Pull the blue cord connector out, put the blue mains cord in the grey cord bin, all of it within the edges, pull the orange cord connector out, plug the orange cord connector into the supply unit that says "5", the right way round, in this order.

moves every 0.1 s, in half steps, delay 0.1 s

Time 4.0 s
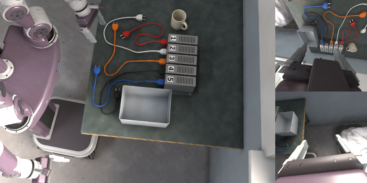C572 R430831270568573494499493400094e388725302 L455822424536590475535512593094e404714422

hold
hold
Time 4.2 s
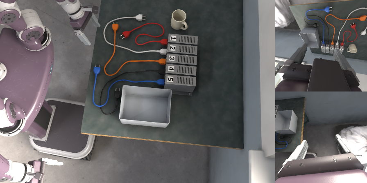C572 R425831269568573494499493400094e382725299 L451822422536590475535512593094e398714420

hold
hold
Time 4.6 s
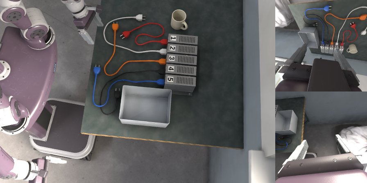C572 R429831270568573494499493400094e382725299 L454823424535590475535513593094e398714420

hold
hold
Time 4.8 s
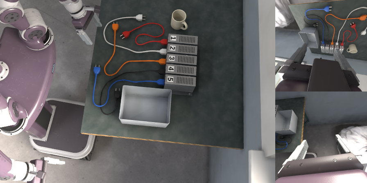C572 R427831269568573494499493400094e382725299 L453823423535590475535512593094e398714420

hold
R504500502 L504502502
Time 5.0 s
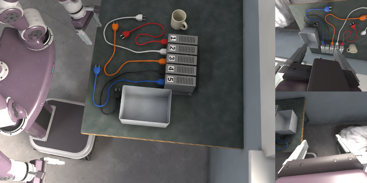C572 R427831269568573494499493400094e382725299 L453823423535590475535512593094e398714420

R500510500e500512500 L500512500e500512500
R498528500e500528500 L498526500e498528500
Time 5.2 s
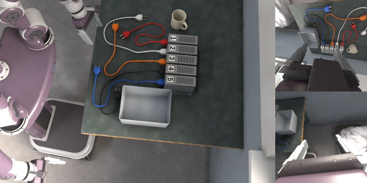C572 R428831270568573494499493400094e382725299 L453824423535590475535512593094e398714420

R498540500e500540500 L498538500e500540500
R500544500e500544498 L500544500e502544502
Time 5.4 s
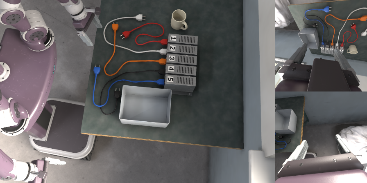C572 R427835269568573494499493400094e382728299 L453827423535590475535512593094e398717420

R500542502e500542500 L502542502e500542500
R502530502e499534506 L502532502e496536498
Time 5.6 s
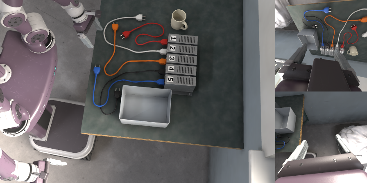C572 R427841269568573494499493400094e382733298 L453833423535590475535512593094e398722420

R500512502
L498502500
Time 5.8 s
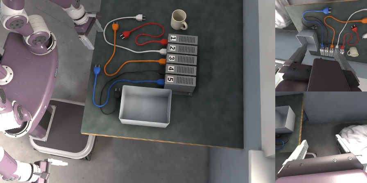C572 R428843270568573494499493400094e382737299 L453836423535590475535512593094e398726420

hold
hold
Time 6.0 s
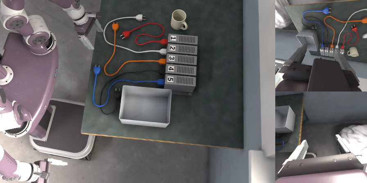C572 R427843270568573494499493400094e382737299 L453835423535590475535512593094e398727420

hold
R502500500 L506502501502506498495
L510506497506516499490
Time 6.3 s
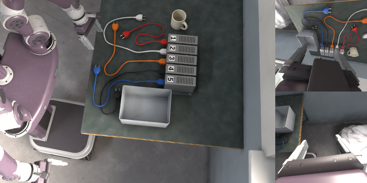C572 R427843270568573494499493400094e382737299 L453835423535590475535512593094e398727420

L517510493512530497500
L523516492517542493495
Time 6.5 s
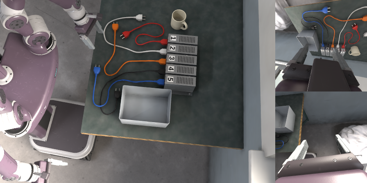C572 R428843270568573494499493400094e382737299 L454836423535590475540510591084e399727420

L531520489519548492500
L537524485521554492495e547514510
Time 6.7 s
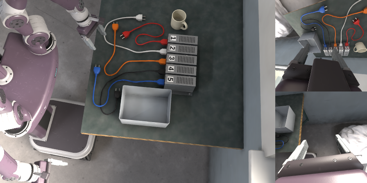C572 R428843270568573494499493400094e382737299 L457838422533591475554503584079e402728421

L546528484521556490500e560516507
L554532481521554490496e564522504
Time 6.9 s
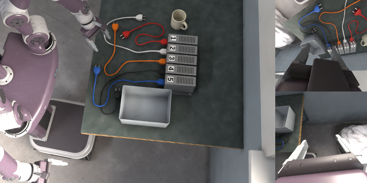C572 R427843270568573494499493400094e382737299 L461841420530592476570495571074e408729422

L558536479521554490500e564526498
Re500502500 L560536477521556490495e563532494
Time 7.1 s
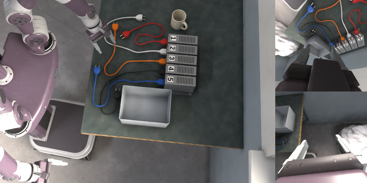C572 R428843270568573494499493400094e382737299 L467844418528593478583488554070e415732423

L560536477521556490500
L560534479521554490495
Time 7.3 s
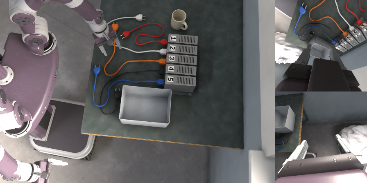C572 R428843270568573494499493400094e382738299 L473849416527594479592481534065e423735422

L560534479521554490500
L560536479521556490495
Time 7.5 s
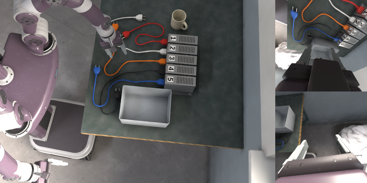C572 R428843270568573494499493400094e382737299 L480853413526595481596476512060e430739421

L560536479521556490500
L560534479521554490495
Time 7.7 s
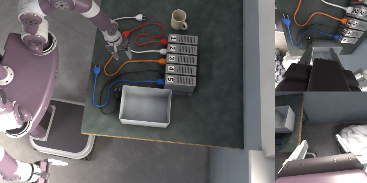C572 R428843269568573494499493400094e382737299 L487857411525595484596473489055e437743419

L562534480523554490500
L562534478523554490500
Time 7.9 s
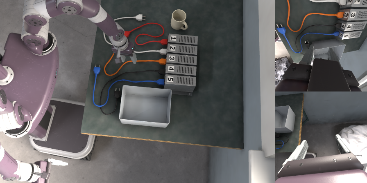C572 R428843270568573494499493400094e382737299 L493862408525596486590472467050e443747417

L560536479521556490500
L558536481521556490500
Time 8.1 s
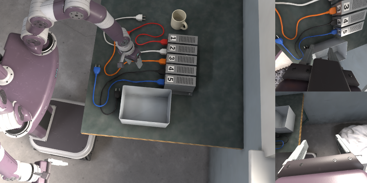C572 R428843270568573494499493400094e382737299 L500866406525596489580473447050e449752414

L556538483521554490500
L554538485521554488500
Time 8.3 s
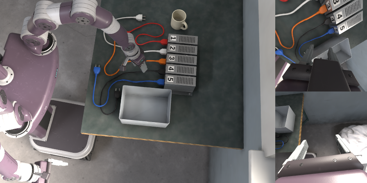C572 R428843269568573494499493400094e382737299 L507870404526596491566476429050e454757412

L547538486521556488500
L543538488521556490500
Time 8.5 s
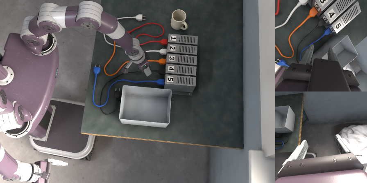C572 R428843269568573494499493400094e382737299 L513875402528596494549480415050e458762410

L537534493521552490500
L530530497521550490500
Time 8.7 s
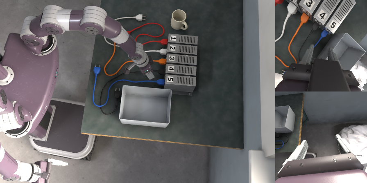C572 R428843269568573494499493400094e382737299 L518879400530595495529486405050e461768409

L522524496517542491500
L518520498512532495500
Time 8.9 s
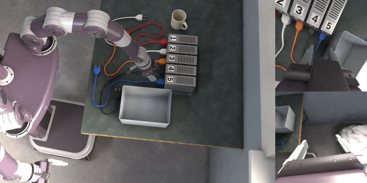C572 R428843269568573494499493400094e382737299 L521883399532595496510493401050e463772408

L512512499508522497500
L506508501504512496500
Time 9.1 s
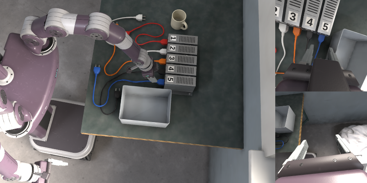C572 R428843269568573494499493400094e382737299 L524885399533594497497498400050e464775407

L504502502502506496500
hold
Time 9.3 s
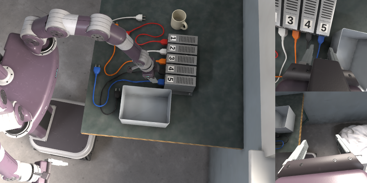C572 R428843269568573494499493400094e382737299 L525886399534594497491500400050e465776407

L498498502500500500500
hold
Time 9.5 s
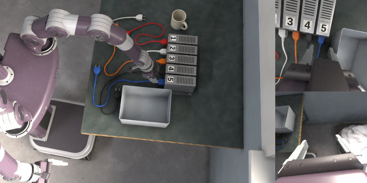C572 R428843269568573494499493400094e382737299 L525887399535594497490500400050e465776407

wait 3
L498496502
L496496502
hold
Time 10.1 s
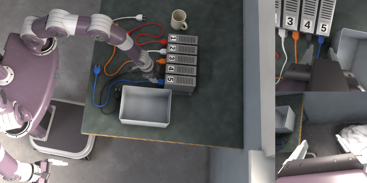C572 R428843269568573494499493400094e382737299 L525886399534594497490500400050e465776407

hold
hold
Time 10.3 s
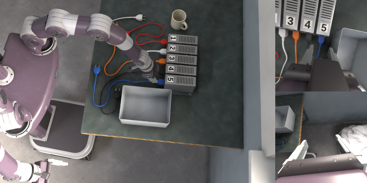C572 R428843269568573494499493400094e382737299 L524886399534594497490500400050e464776407

L502510500
L508524501500500500497
L516546501
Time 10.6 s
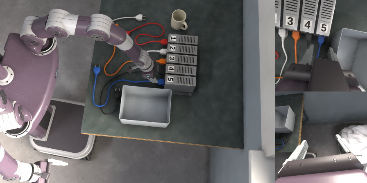C572 R428843269568573494499493400094e382737299 L525887399535594497490500400050e465777407

L522560502
L520564502
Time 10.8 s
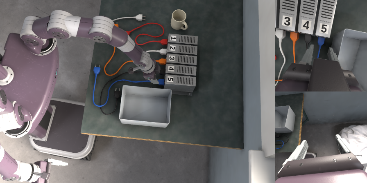C572 R428843269568573494499493400094e382737299 L527892399534594497490500400050e467782407

L518560502
L516548501
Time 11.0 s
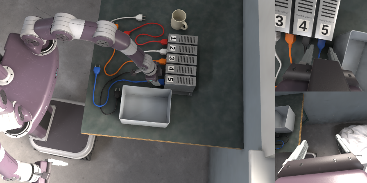C572 R428843269568573494499493400094e382737299 L529900399534594497490500400050e469790407

L512536499
L508524501
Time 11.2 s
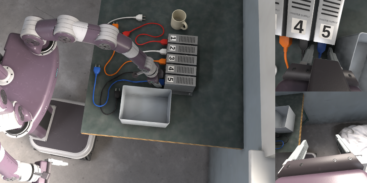C572 R428843269568573494499493400094e382737299 L531905399534594497490500400047e470796407

L504516500
hold
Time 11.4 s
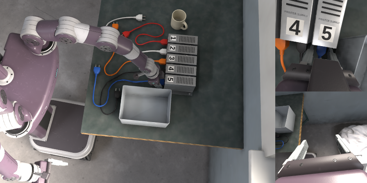C572 R428843269568573494499493400094e382737299 L532909399534594497490500400047e470800407

hold
hold
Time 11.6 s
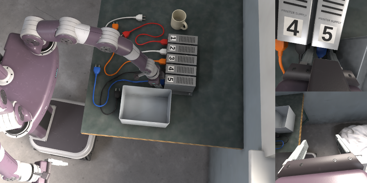C572 R428843269568573494499493400094e382737299 L533910399534594497490500400047e470801407

L500498502500500500460
L500498502500500500460
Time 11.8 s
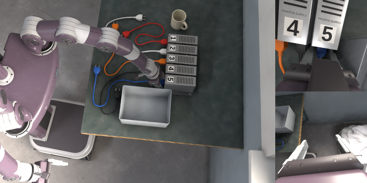C572 R428843269568573494499493400094e382737299 L533910399534594497490500400047e470801406

L498498502498500500460
L498498502500500500490
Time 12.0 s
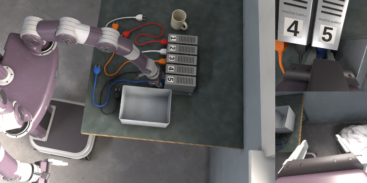C572 R428843269568573494499493400094e382737299 L533910399534594497490500400029e470801407

L496498502500500500490
L490498501500500500490
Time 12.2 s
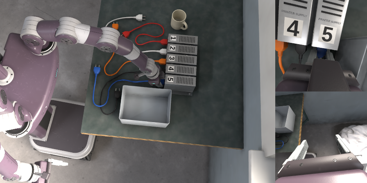C572 R428843269568573494499493400094e382737299 L533910399534594497490500400029e471801407

L480498502
L470498503
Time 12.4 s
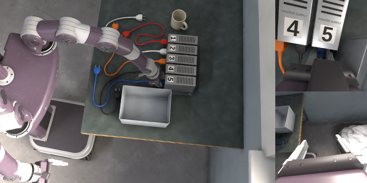C572 R428844269568573494499493400094e382738299 L533910399534594497490500400029e470801407

L461498505
L455498504
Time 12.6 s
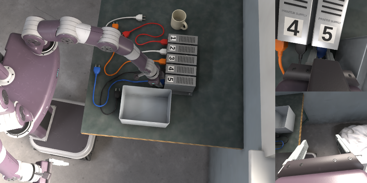C572 R429844269568573494499493400094e382737299 L533910399536593497490500400029e470799407

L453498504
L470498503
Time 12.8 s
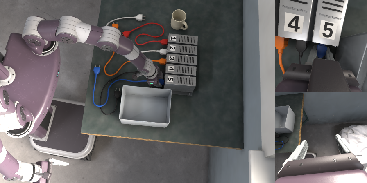C572 R429844269568573494499493400094e382737299 L530910399536593496490500400029e470797407

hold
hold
